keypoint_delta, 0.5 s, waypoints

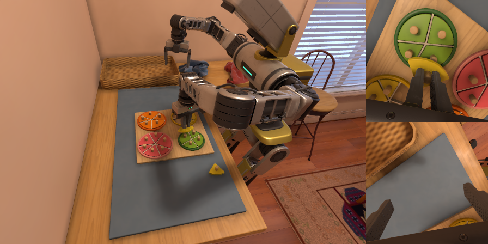R -12 471 1022, 0 100 0, 99 0 -16, 110. L 36 563 627, 0 100 0, -85 0 -52, 12. Base. Camera 1497, 3 66 75, 100 -4 0

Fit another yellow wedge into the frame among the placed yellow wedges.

R500500500 L480506587508500520493500479 B500500500
